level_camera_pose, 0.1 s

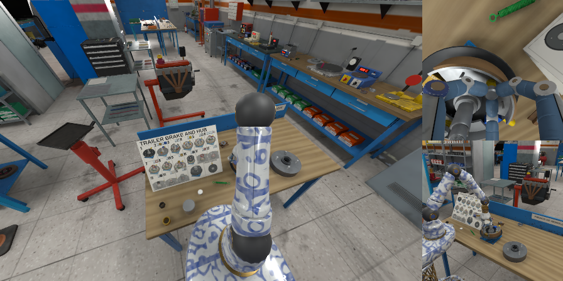R 158 697 495, -4 100 2, -55 -4 83, 14, tips 0 -16 131, 12 7 132, -13 7 131. Base. Head -18 46. Camera 1615, 0 72 70, 100 0 0
R539674374496600502445496583014t500500500i500500500m500500500 B500500500 E500500

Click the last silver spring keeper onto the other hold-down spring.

R539675374496600502445496583000t500507496i491493494m509493493
